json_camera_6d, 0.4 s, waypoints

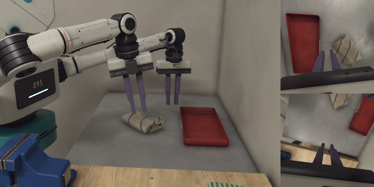R -5 45 921, 17 93 32, 98 -20 7, 22. L 128 31 1193, -1 95 30, -99 3 -12, 22. Base. Camera 505, 0 -95 -30
{"right": {"position": [-0.005, 0.045, 0.921], "rotation": [-0.134, -0.299, 0.945, 0.976, -0.205, 0.074], "gripper": 0.022}, "left": {"position": [0.128, 0.031, 1.193], "rotation": [0.128, 0.302, -0.945, -0.992, 0.030, -0.124], "gripper": 0.022}, "base": [0.000, 0.000, 0.000]}

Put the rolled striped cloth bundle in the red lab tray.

{"right": {"position": [-0.004, 0.045, 0.923], "rotation": [-0.134, -0.297, 0.945, 0.976, -0.203, 0.074], "gripper": 0.022}, "left": {"position": [0.128, 0.030, 1.195], "rotation": [0.128, 0.299, -0.946, -0.992, 0.031, -0.124], "gripper": 0.022}, "base": [0.000, 0.000, -0.036]}
